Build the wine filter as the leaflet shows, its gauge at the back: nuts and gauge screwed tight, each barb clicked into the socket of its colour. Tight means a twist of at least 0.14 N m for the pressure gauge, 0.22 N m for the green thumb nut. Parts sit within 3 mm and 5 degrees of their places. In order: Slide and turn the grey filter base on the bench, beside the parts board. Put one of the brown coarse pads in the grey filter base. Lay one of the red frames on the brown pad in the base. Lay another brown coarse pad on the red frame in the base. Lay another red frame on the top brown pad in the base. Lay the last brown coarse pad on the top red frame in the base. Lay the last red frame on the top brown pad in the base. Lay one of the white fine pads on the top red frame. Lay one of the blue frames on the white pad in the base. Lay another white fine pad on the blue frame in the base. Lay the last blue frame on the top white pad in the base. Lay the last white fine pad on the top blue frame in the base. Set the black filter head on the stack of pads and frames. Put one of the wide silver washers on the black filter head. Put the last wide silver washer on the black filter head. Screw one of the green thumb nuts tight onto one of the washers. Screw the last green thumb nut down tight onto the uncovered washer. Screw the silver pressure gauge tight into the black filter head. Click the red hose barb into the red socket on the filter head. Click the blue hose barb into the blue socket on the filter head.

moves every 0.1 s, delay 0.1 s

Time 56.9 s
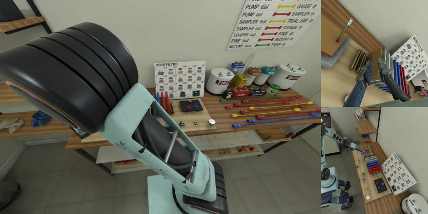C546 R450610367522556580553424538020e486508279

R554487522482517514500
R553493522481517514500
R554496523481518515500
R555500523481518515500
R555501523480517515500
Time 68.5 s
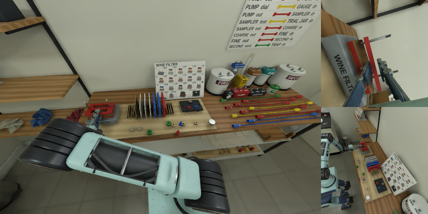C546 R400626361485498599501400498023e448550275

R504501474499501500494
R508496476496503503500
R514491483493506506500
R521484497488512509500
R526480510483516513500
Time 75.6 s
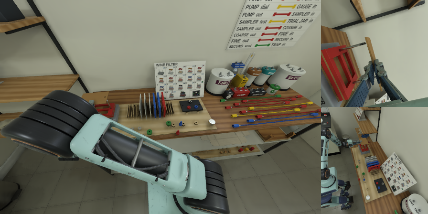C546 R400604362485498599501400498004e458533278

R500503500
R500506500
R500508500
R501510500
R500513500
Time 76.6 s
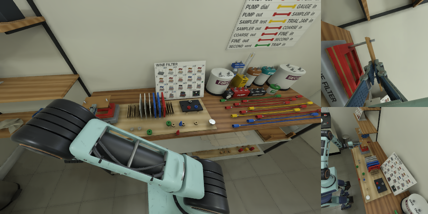C546 R400613362485498599501400499004e454539279

hold
hold
R500505500
R500511500
R500518500
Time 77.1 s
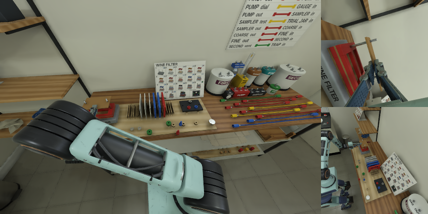C546 R400616362485499599501400499004e453541279

R500523500
R500521500
R500514500500500500514
R500506500500500500510
hold
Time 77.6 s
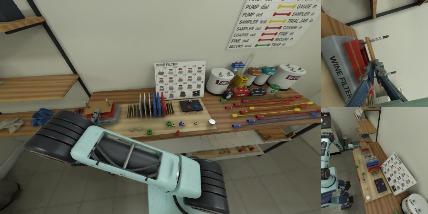C546 R400624362485498599501400498013e450548280

hold
hold
hold
R500501496
R501501490
R503501479
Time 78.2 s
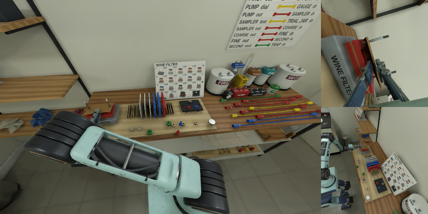C546 R400624360485498599501400498016e450548279

R507500473499501500504
R515496476496504503500
R526492486492508507500
R538487502487513511500
R548484516482517513500
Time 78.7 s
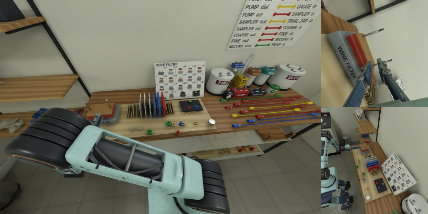C546 R412621352495509599511401510020e456537277

R554484523480518515500
R555485524480519516500
R556486524479520516500
R555487524479519516500
R555489524479519516500
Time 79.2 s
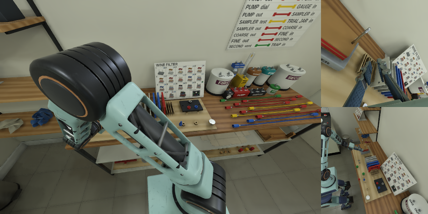C546 R441614365519548585546419536020e482513287

R555490524479519516500
R554491524479519516500
R554492524479519515500
R554492524479519516500
R554494524479519516500
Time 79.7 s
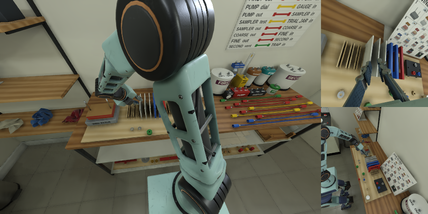C546 R472609378524583550580453539020e507502292

R555497524479519516500
R554501523479518516500
R553503523480518516500
R548504521482517515500
R535504515486512511500
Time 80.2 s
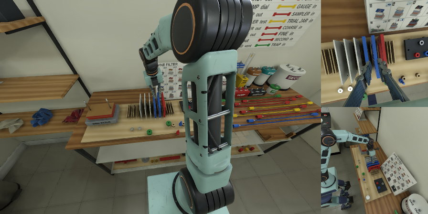C546 R500609390507599509598492518020e522506307

R523502510491508507500
R511501504496504503500
hold
hold
hold
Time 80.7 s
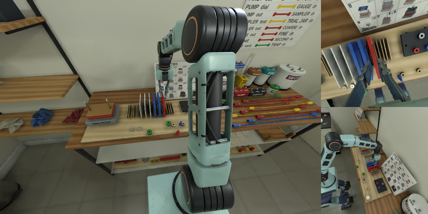C546 R507610393500600500599500511020e525509313

R500504500
R500509500
R500516501
R500520501
R500523500
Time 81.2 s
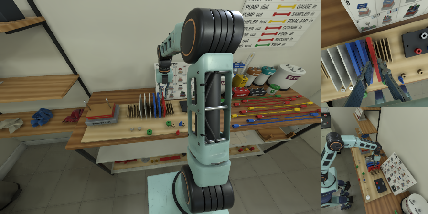C546 R507616393501600500599499511020e525510315

R501522500
R501517500
R500511500500500500500
hold
hold
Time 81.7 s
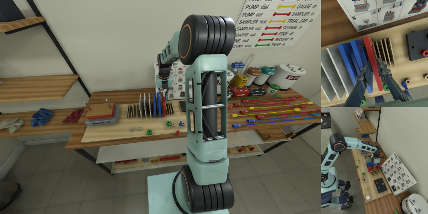C546 R507624393501600500599499511020e525512318

R500500500500500500480
hold
hold
hold
hold
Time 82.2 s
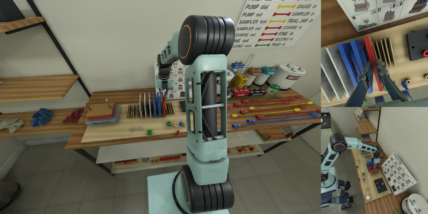C546 R507624393501600500599499511010e524513318

hold
hold
hold
R500491500
R500480500
R499464500
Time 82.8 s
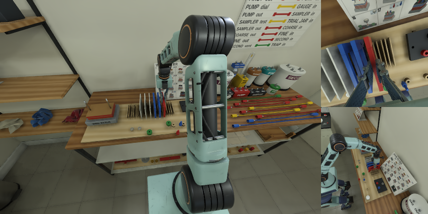C546 R507622393501600500599499511010e525511316

R497452499501499499500
R492445498503497497500
R486445496505495496500
R476453493509492493500
R466464490512489490500
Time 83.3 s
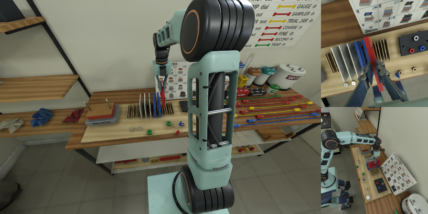C546 R502595392505600507598494516010e522504303

R455478487516485486500
R447489485519482485500
R443498484521481484500
R444503484521481484500
R443507484521481484500
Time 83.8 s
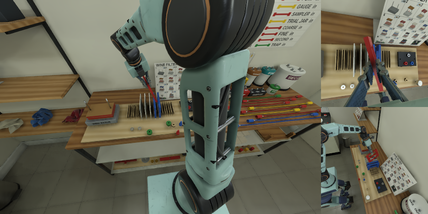C546 R476587384523587544584459537010e513500289

R443508483521481484500
R444509484521481484500
R443509484521481484500e464514504
R443509484520481484500
R442508484521481484500
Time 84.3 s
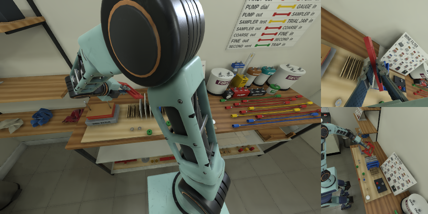C546 R444591375522554581551423537010e494506289

R442508484521480484500
R443508484521480484500
R444509484521481484500
R446511485520482485500
R455514487517484488500
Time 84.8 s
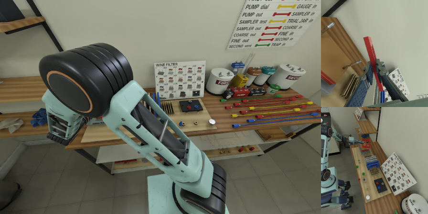C546 R413596366500514599514402514010e469523287

R466516490513488491500
R481514495507493494500
R493510499503497497500
R500505501
hold
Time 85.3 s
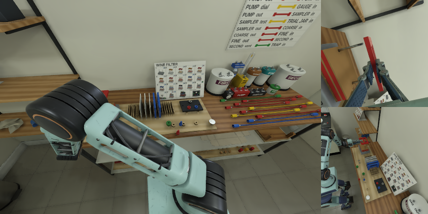C546 R400603362485498599501400498010e460533285

hold
hold
R500502500
R500505500499500500500
R500508500
R501510500
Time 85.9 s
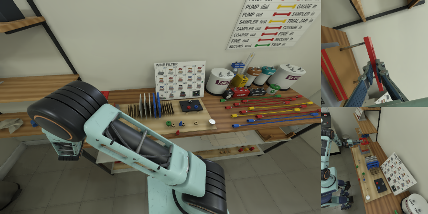C546 R400605362485499599501400499010e460534286

R500513500
R500514500
R500513500
R500509500
R500505500
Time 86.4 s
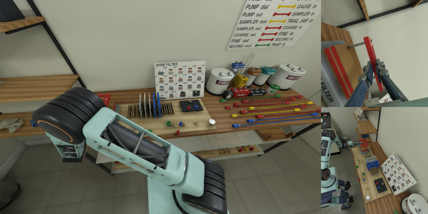C546 R400612362485499599501400499010e457538286

hold
hold
R500504500
R500510500
R500517500
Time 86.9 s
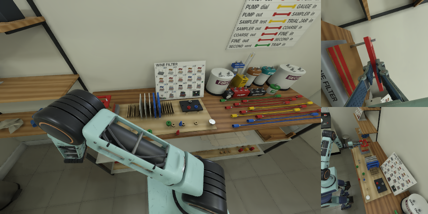C546 R400614362485499599501400499010e456540287

R500520500
R500517500
R500512500500500500515
R500506500500500500513
R500502500
